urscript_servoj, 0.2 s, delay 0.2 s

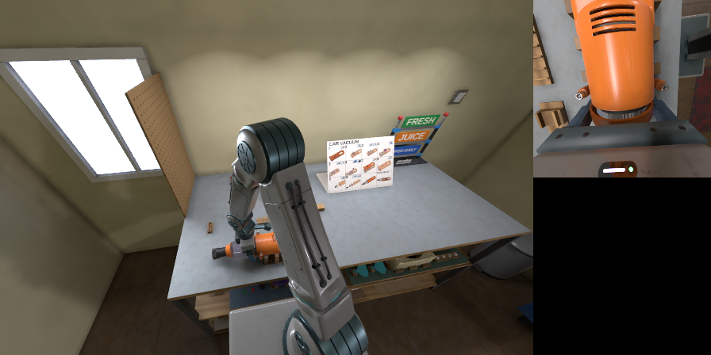R joints -21 31 6 132 -24 23 -40, 390 133 820, -1 -12 -99, -100 2 0, 89. Torso joints 507. Base. Head -10 40. Camera 7 136 1528, 75 -13 -64, -17 -99 0
servoj([-0.3626, 0.5387, 0.0998, 2.2997, -0.4271, 0.3968, -0.6965])
rq_move(49)
set_torso([0.507])
set_base([0.000, 0.000, 0.0000])
set_head([-0.1709, 0.7009])

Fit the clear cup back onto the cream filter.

servoj([-0.3566, 0.5340, 0.0986, 2.3101, -0.4296, 0.3895, -0.7000])
rq_move(73)
set_base([0.000, 0.000, 0.0006])
set_head([-0.1723, 0.7006])
